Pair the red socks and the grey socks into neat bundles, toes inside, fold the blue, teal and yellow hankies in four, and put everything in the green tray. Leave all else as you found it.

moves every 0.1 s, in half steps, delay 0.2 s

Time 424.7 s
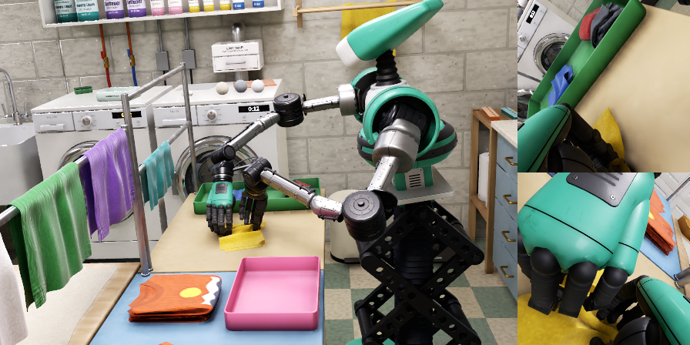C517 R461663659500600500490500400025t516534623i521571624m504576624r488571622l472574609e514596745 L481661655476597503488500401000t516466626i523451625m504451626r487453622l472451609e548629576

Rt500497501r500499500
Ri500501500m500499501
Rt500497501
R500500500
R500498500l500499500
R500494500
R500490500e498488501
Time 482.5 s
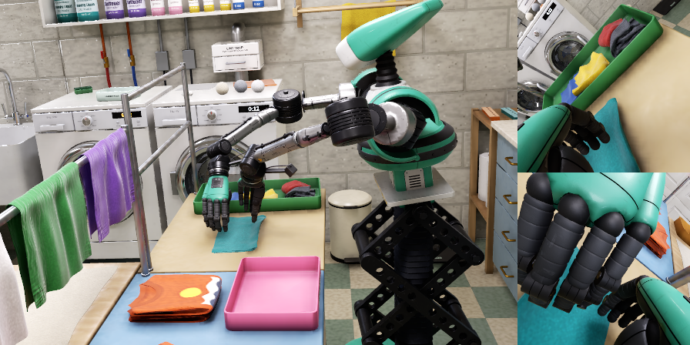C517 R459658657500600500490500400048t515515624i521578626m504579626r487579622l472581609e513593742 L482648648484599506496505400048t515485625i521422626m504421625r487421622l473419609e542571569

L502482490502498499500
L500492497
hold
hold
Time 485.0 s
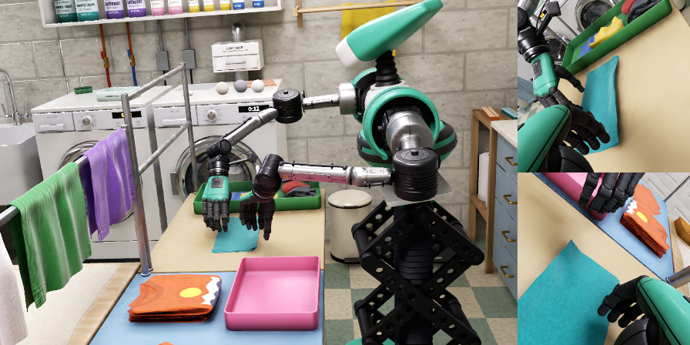C517 R459658657500600500490500400048t515515624i521578626m504579626r487579622l472581609e513592742 L487649613492600503529505404049t515485625i521422626m504421625r487421622l473419609e572603556

L486506575504518505500
L485500581502520506500e448552534
L487494580499520506500e445536534
L489490576498520507500e447528533
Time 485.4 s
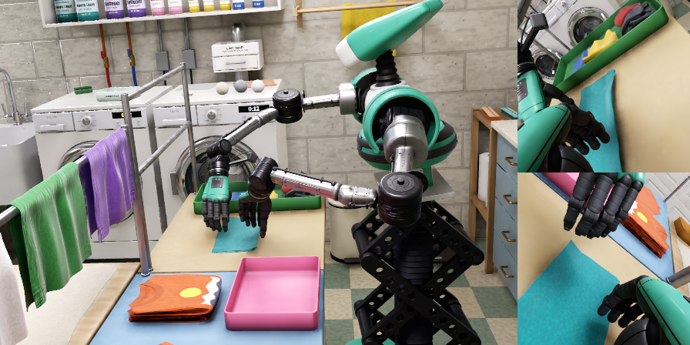C517 R459658657500600500490500400048t515515624i521578626m504579626r487579622l472581609e513592742 L485651628491599506516508402049t515485625i521422626m504421625r487421622l473419609e563617562

L492490570498518507500e451522532
L495488561498516507500e457516529
L496488549495514507500e463508524
L498490540497512505500e471506521
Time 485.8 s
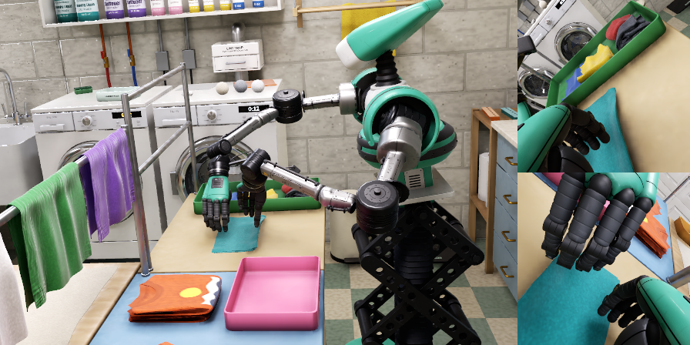C517 R459658657500600500490500400048t515515624i521578626m504579626r487579622l472581609e513592742 L482649642487599505503506400049t515485625i521422626m504421625r487421622l473419609e552621569

L500492528498508504500e478504515
L500494516500504503500e489502509
Le495500504
hold
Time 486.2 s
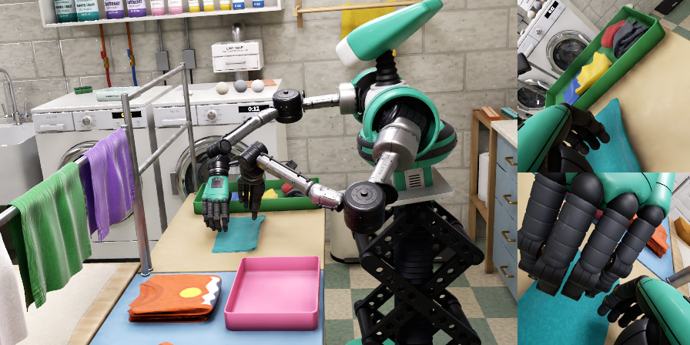C517 R459658657500600500490500400048t515515624i521578626m504579626r487579622l472581609e513592742 L482648648485599504496504400049t515485625i521422626m504421625r487421622l473419609e547622572

hold
L500500500
hold
R500500500 L499504506500502500500
L499510508
R501502502 L500512510499502498500
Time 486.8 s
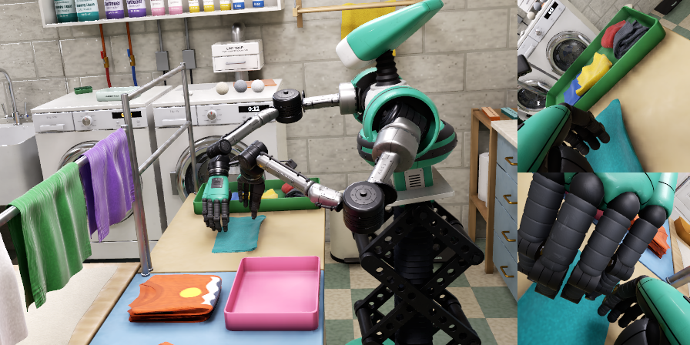C517 R459658657500600500490500400048t515515624i521578626m504579626r487579622l472581609e513592742 L482648649484599504496504400049t515485625i521422626m504421625r487421622l473419609e547623572

R501502502 L499514511499504498500
R503504500500500497500 L500516513499504498500
L500518513499504498500
R502502499 L499520511
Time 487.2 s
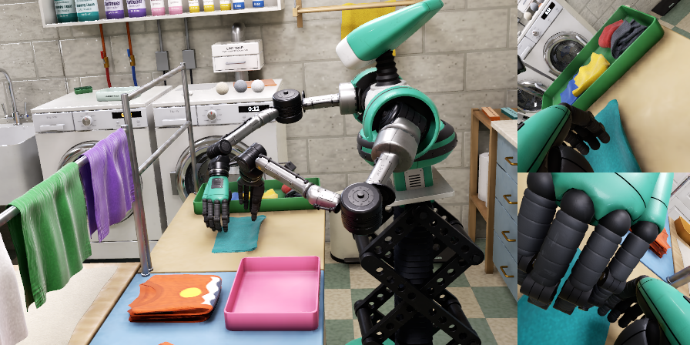C517 R459659658500600500490500400048t515515624i521578626m504579626r487579622l472581609e513593742 L481650651485599504494503400049t515485625i521422626m504421625r487421622l473419609e546624574

R500502500 L498520510499502498500
L498522510499504496500
R501502502499500498500 L498522507
R501504502 L497522505499502496500
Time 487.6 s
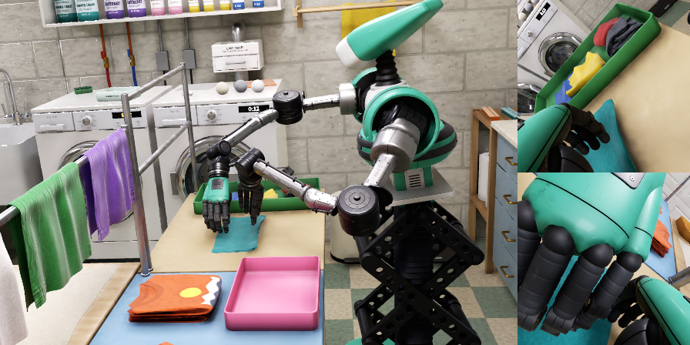C517 R459660657501600500490500400048t515515624i521578626m504579626r487579622l472581609e513593742 L481655653487599503492502400049t515485625i521422626m504421625r487421622l473419609e544626577

L497522505499502496500
R502502499502500499500 L498522504499502496500
R502502499 L500522503500500497500
R502504499 L500520500
